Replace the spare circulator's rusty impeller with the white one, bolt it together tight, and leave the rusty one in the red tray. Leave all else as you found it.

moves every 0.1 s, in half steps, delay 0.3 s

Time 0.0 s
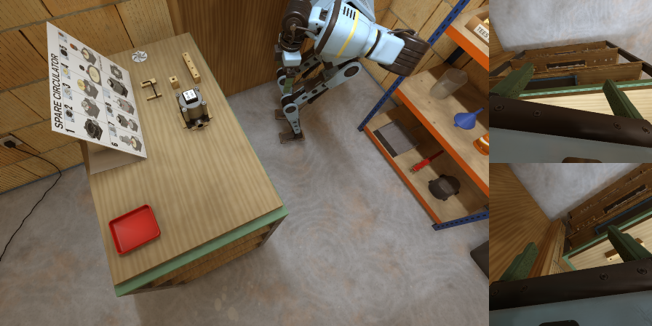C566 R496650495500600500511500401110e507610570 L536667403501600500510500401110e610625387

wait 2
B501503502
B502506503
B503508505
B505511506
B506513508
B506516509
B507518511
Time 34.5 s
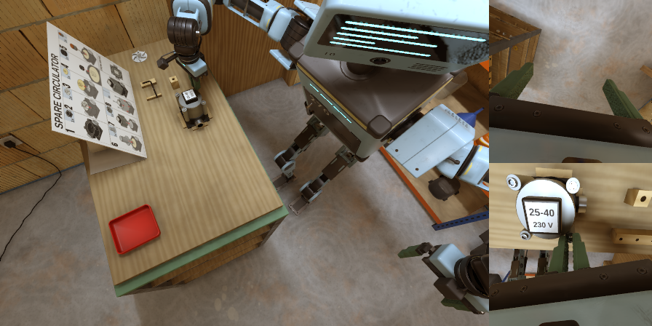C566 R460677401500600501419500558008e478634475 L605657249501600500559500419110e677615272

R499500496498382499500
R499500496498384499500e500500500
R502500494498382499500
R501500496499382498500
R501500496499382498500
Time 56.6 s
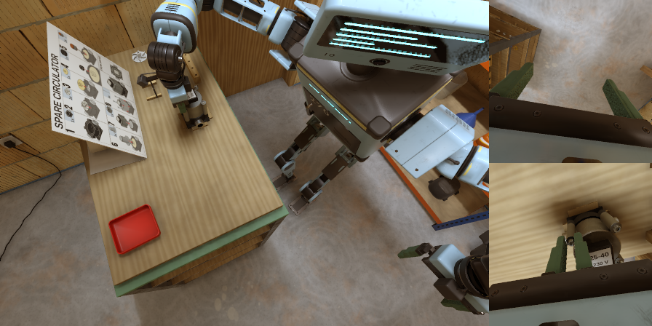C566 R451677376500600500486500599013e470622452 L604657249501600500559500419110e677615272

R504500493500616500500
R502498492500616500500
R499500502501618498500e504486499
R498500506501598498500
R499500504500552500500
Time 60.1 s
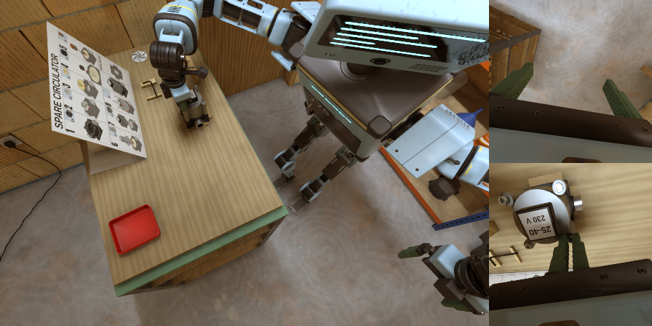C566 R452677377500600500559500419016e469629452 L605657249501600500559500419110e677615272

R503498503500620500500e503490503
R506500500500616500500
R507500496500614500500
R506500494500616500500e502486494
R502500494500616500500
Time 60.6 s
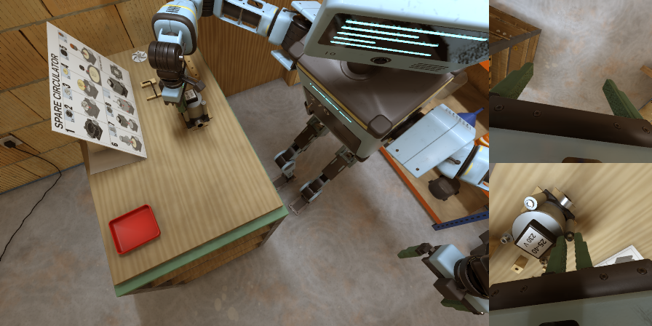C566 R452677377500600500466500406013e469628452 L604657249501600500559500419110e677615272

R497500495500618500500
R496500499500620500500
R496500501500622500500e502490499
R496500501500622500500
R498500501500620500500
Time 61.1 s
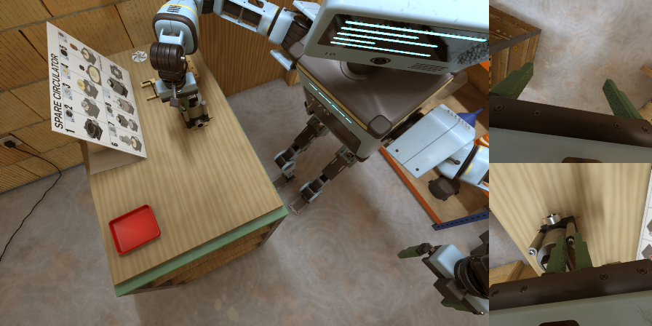C566 R452677375500600500401500486013e469626451 L605657249501600500559500419110e677615272

R497500503502620501500e502490499
R497500503502620501500
R499500504500620500500
R501500504500620500500e505490506
R503500503500620500500
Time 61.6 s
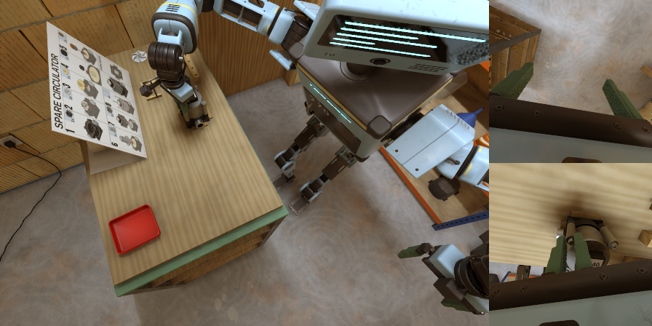C566 R451677376500600500444500583013e470623451 L604657249501600500559500419110e677615272

R506500500500618500500
R507502498500616500500e504486499
R506500494500614500500
R504498495500616500500
R499500502501618498500
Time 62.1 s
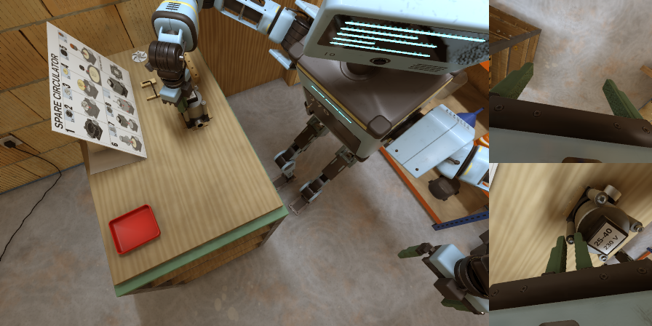C566 R452678377500600500549500587013e471621452 L605657249501600500559500419110e677615272

R496500505501596498500e504490501
R496500505500550500500
R499498502500516500500
R500500500
hold
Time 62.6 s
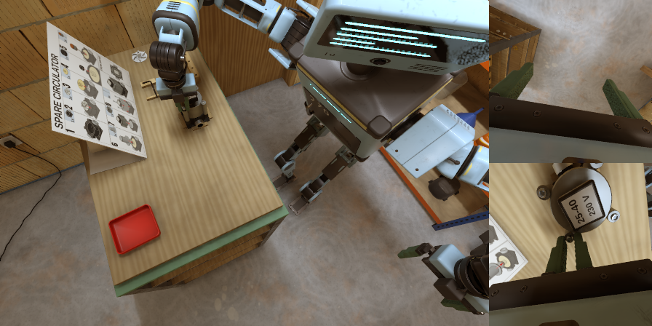C566 R452677377500600500600500510013e472618452 L604657249501600500559500419110e677615272

R500502500500476500486
R500502500500432500500
R500502500500398500500e498508501
R500502500500384500500
R500502500500382500500
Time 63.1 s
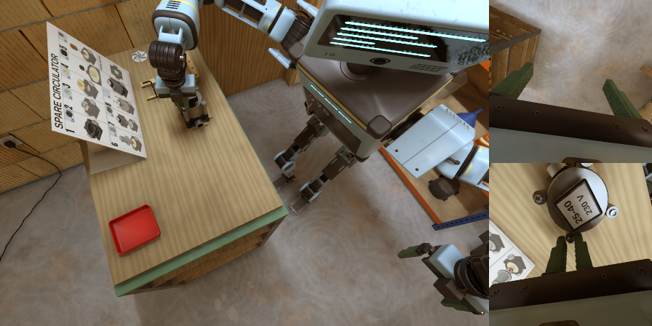C566 R452677377500600500596500529008e471619452 L605657249501600500559500419110e677615272

R500502500498384499500e498510501
R500502500498384499500
R500502500500382500500
R500502500500382500500e498508501
R500500500498382499500
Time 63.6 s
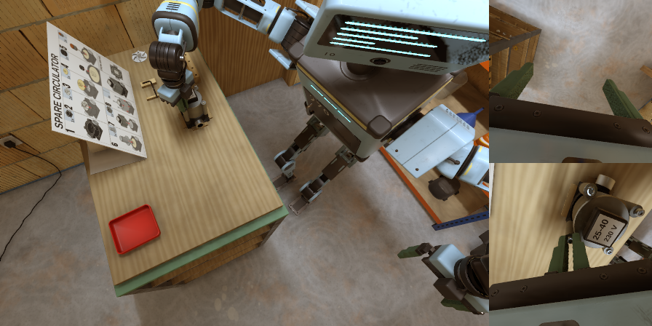C566 R452677377501600500530500595008e471622452 L604657249501600500559500419110e677615272

R500500500498384499500
R500500500498384499500e499508504
R500500500498382499500
R500500500500382500500
R500500500500384500500e498508499
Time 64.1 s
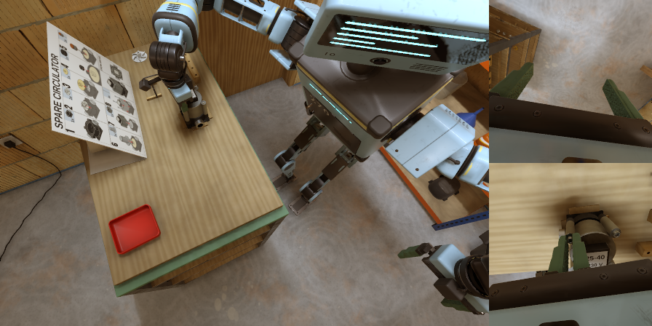C566 R452677377500600500430500571008e470624452 L604657249501600500559500419110e677615272

R500500500498384499500
R500500500498382499500e499506502
R500500500500382500500
R500500500500382500500
R500500500500384500500e499502498
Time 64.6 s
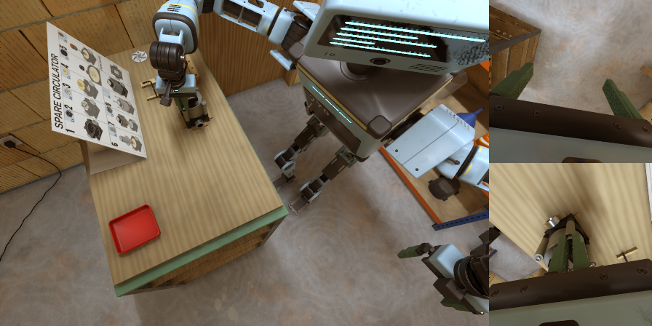C566 R452677377500600500404500471008e469627452 L604657249501600500559500419110e677615272

R500500500500384500500
R500500500500382500500
R500500500500382500500
R500498500500384500500e500500500
R500496500500384500500
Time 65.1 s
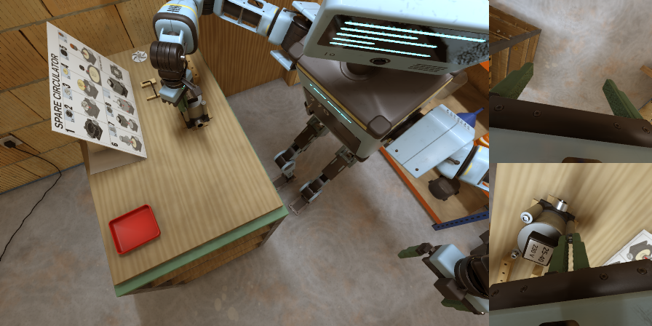C566 R452677377499600500482500402008e469629452 L605657249501600500559500419110e677615272

R500494500500382500500
R500496500501404498500
R498498499500450500500
R500500500500486500500
hold
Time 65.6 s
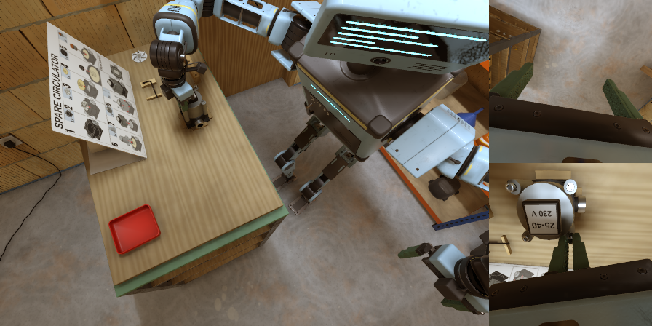C566 R452677377500600500578500437008e469630452 L605657249501600500559500419110e677615272

hold
R500504500500500500510
R500506500500500500505
hold
hold
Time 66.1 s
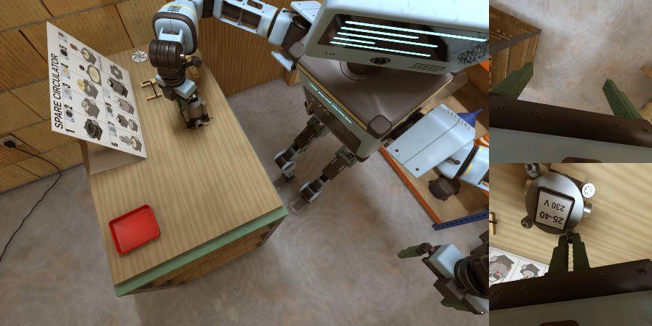C566 R452677377500600500585500447016e468631452 L605657249501600500559500419110e677615272

hold
hold
hold
hold
hold
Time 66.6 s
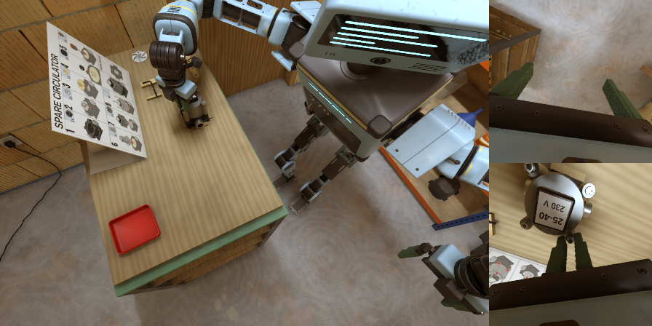C566 R452677377500600500585500447013e468631452 L605657249501600500559500419110e677615272

R498482499500546500500e502486499
R500468500500592500500e505474497
R502472501500610500500
R506486502500612500500
R508492502500612500500
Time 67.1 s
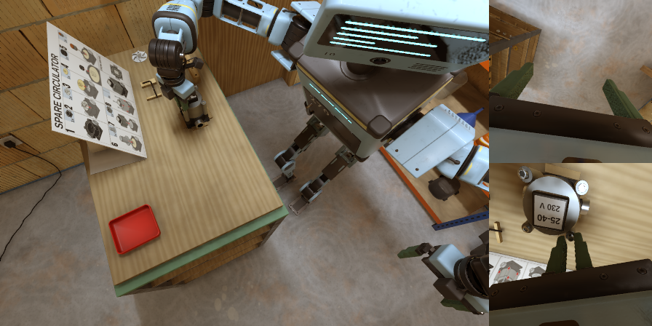C566 R452673377500600500555500417013e469628452 L604657249501600500559500419110e677615272

R509494505500610500500e505488506
R513494506500610500500e506486508
R515494507500612500500e506488508
R517498507501612498500e506490508
R517496507501612498500
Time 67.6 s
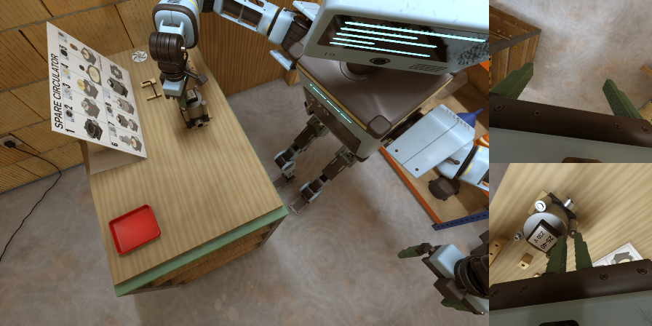C566 R454671378499600500466500406013e470625453 L604657249501600500559500419110e677615272

R518496510500612500500
R520498510502612501500
R520498510502610501500e507490511
R519498508500610500500e507490511
R519500508500612500500e507490511
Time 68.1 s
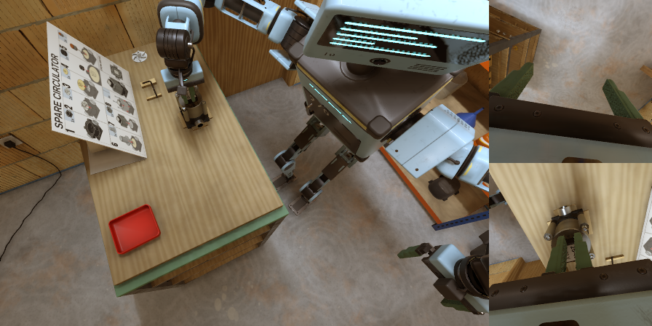C566 R459670380500600500402500481013e471624456 L604657249501600500559500419110e677615272

R519500508500612500500e507490511
R517500507500612500500e507492511
R515502507500612500500e506494508
R515502507500612500500e506494508
R513502506500610500500e506492508
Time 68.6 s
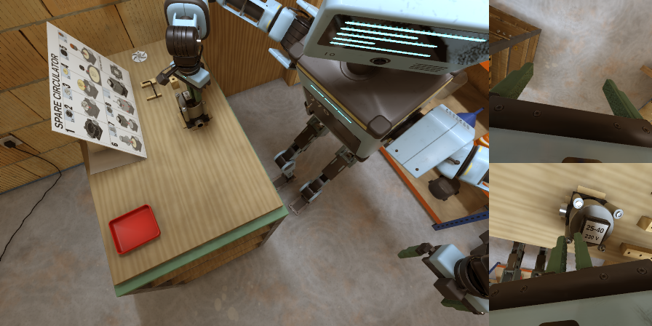C566 R464670382500600500434500575013e473621459 L604657249501600500559500419110e677615272

R513502506501610498500e506490506
R511504505501612498500e505492504
R507506504502610501500e505494506
R506506502502606501500e498508501
R504506501500608500500
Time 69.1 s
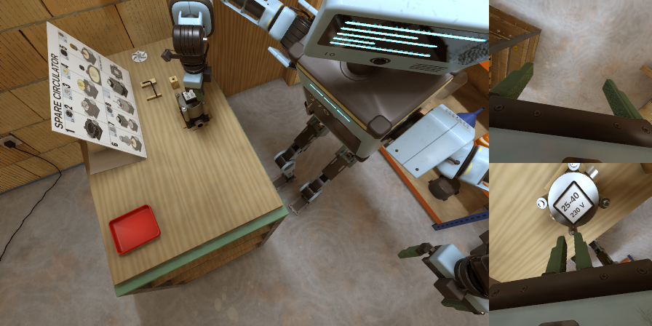C566 R467670384500600500530500595013e475619461 L605657249501600500559500419110e677615272

R500508500500606500500
R500506500500570500500
R500502500500526500500
R500500500500504500500
hold
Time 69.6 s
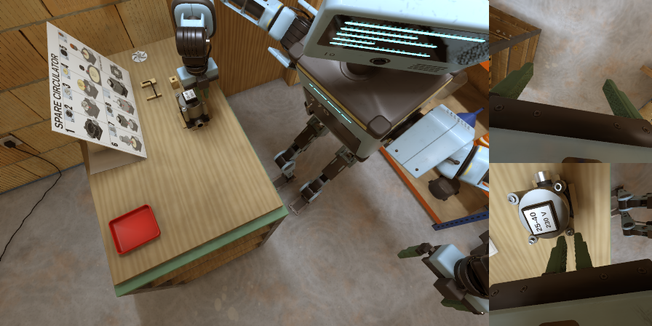C566 R468672384500600500593500536013e475620462 L604657249501600500559500419110e677615272

R500502500
R500512500
R498522501
R498524501
R498520501e494518498
R500514500e494518498
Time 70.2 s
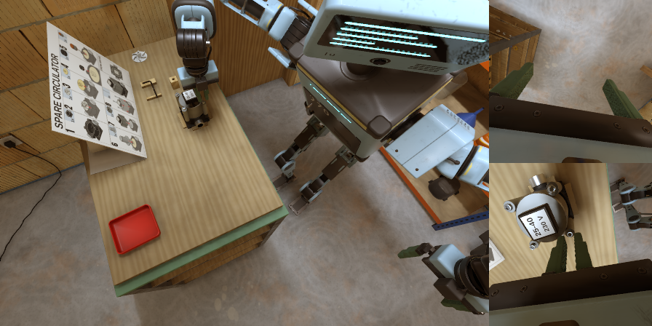C566 R468675384500600500594500534013e475621462 L605657249501600500559500419110e677615272

R500508500500496500487
R500504500500458500500
R500502500500414500500
R498502501500390500500e498506499
R498502501500384500500
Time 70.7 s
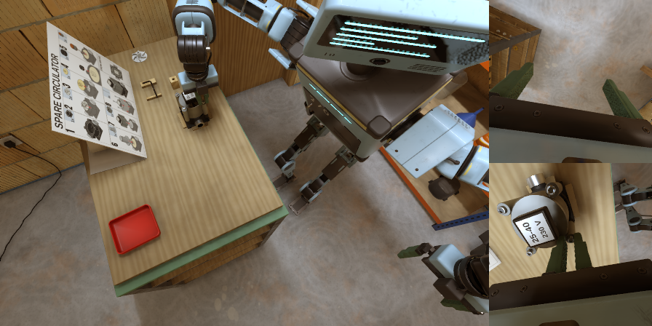C566 R468678384500600500589500546009e474624462 L605657249501600500559500419110e677615272

R498500499500386500500
R498500499500386500500e498506499
R500500500500386500500
R500500500500390500500
R500500500500428500500
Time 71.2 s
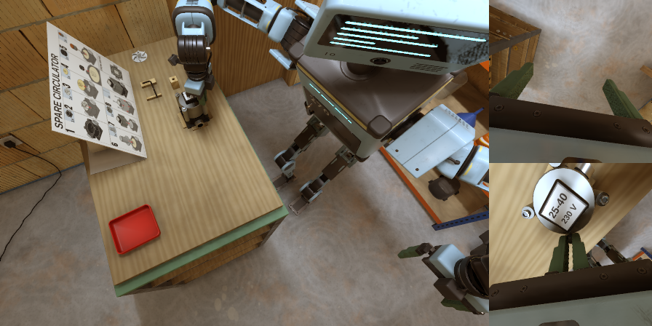C566 R468678384500600500495500600007e473626462 L605657249501600500559500419110e677615272

R500500500500472500500e501496502
hold
hold
R498500499500450500500
R498500499500400500500
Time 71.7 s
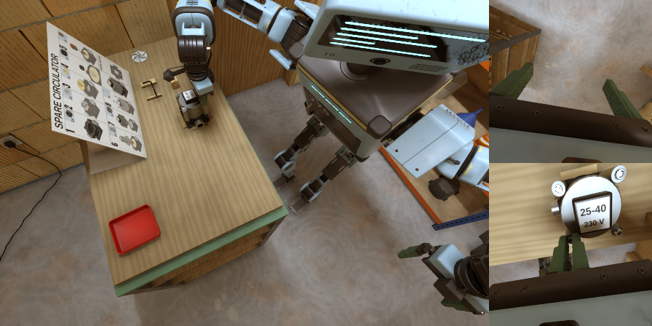C566 R468678384500600500453500588007e473627462 L605657249501600500559500419110e677615272

R498500499500382500500e499506504
R498500501498382499500
R498500501498380499500
R498500501500380500500e499504502
R498500501500380500500
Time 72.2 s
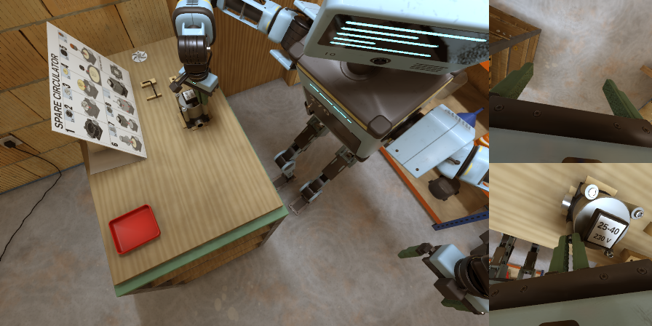C566 R468678384500600500404500528007e472629462 L605657248501600500559500419110e677615272

R498500501500380500500
R498500501500380500500e499504498
R496500501500380500500
R496500501500380500500
R496500501500380500500e499504502
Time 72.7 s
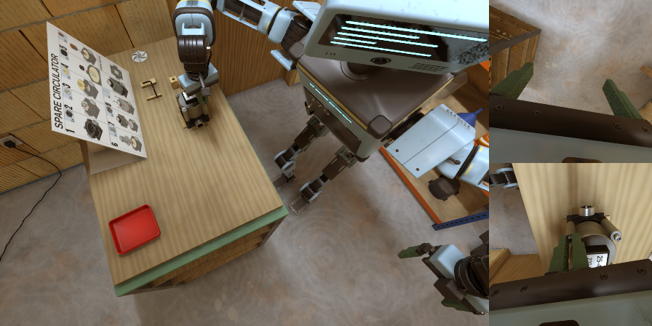C566 R468678384500600500433500426007e472630462 L605657248501600500559500419110e677615272

R496500501498380499500
R496500499498380499500
R496500499499380502500e498506499
R496500499499380502500
R496500499498378501500e500504500
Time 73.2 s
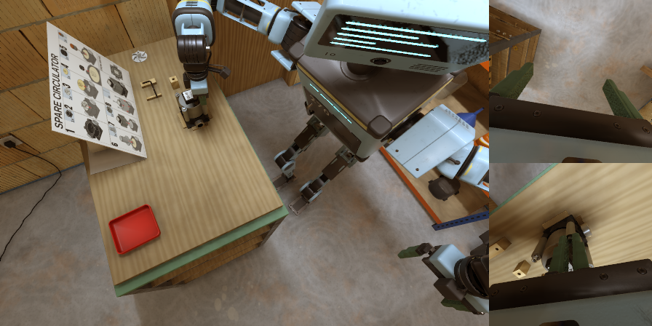C566 R468678384501600500537500407007e472632461 L605657249501600500559500419110e677615272

R496500499498394499510
R498500499500478500506
R499500502500566500500e503492503
R503500505499608502500
R505500504499616502500
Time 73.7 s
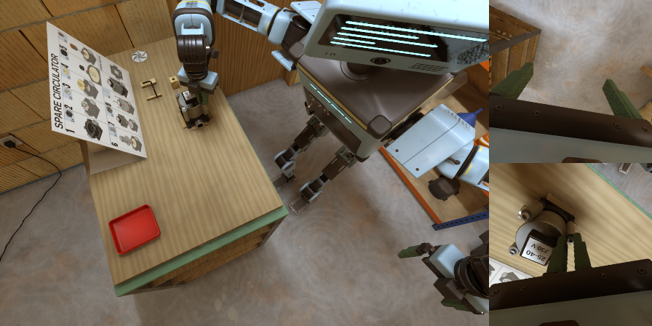C566 R468678384501600500594499465015e471633461 L605657249501600500559500419110e677615272

R506502502502618501500
R502500499501616498500e501490496
R501500496500616500500
R499500496500616500500
R499500496500616500500e500492494
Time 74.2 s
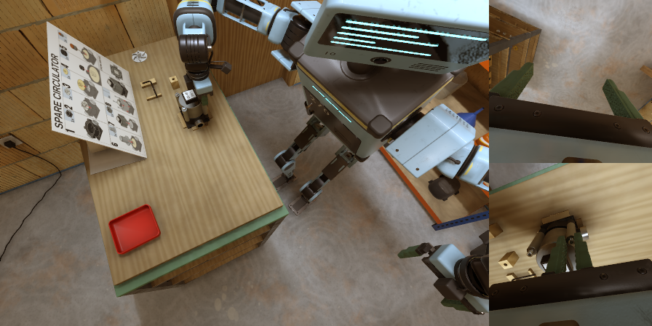C566 R469678385500600500517500401013e472631462 L604657249501600500559500419110e677615272

R499500496500616500500
R497498497500616500500
R497500497500616500500e501490496
R496500499500616500500
R496500499500616500500
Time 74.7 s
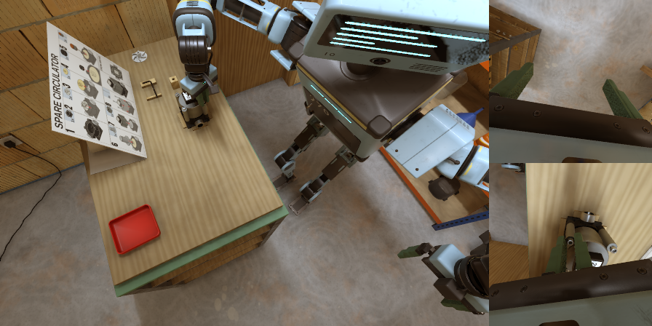C566 R468678384500600500421500439013e472630461 L605657249501600500559500419110e677615272

R497500503500616500500e503496505
R500500508502616501500
R504500514502616499500e506492508
R509500513502616501500e505492510
R506500506502616501500e503492503
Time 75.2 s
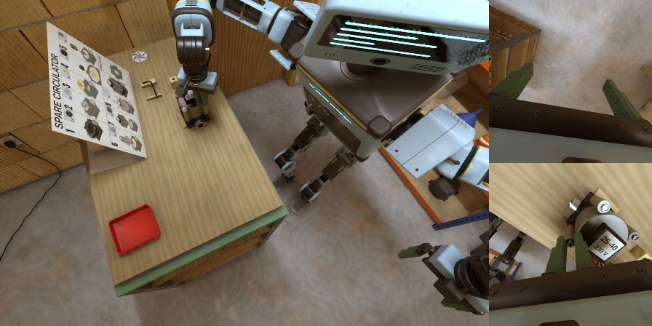C566 R467678383500600500409500540013e472628461 L604657248501600500559500419110e677615272

R503500503502616501500e502494501
R501500496500616500500
R502498494500616500500e500488492
R501500496502616499500
R499500498500616500500
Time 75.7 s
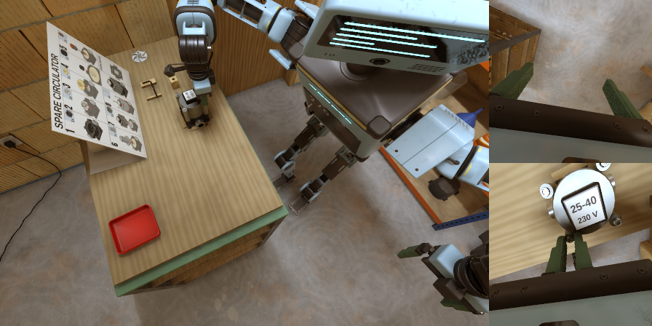C566 R469678385500600500492500600013e473627462 L604657249501600500559500419110e677615272

R496502501500616500500e504490501
R493500504500608500500
R495498503500568500500
R498500501500526500500
hold
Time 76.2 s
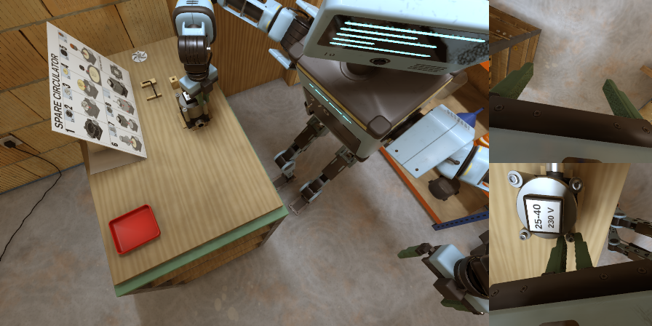C566 R468678384500600500586500550013e474624462 L604657249501600500559500419110e677615272

hold
R500502500500450500486
R500502500500400500500
R496500499499380502500e498506499
R496502499500378500500
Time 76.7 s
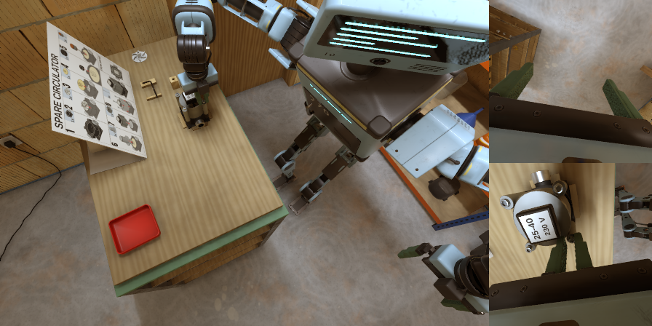C566 R468678385501600500582499558009e474624462 L605657249501600500559500419110e677615272

R496502499500378500500
R496502499498380499500e498506499
R496502499498380501500
R494502498498378501500
R494502498499378502500e498506499
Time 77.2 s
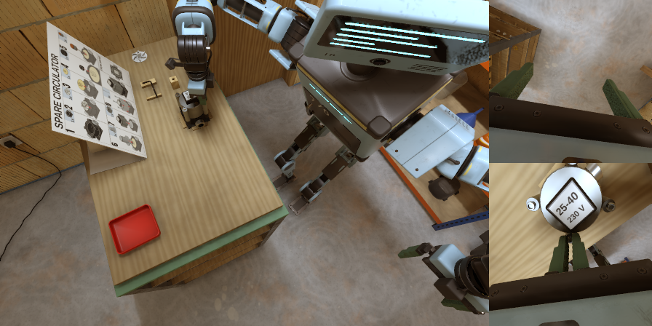C566 R468678385501600501484499599007e473626462 L605657249501600500559500419110e677615272

R494500498499378502500
R494500498498378499500
R496500499498378499500e500502500
R496500499498380501500
R496500499498380501500
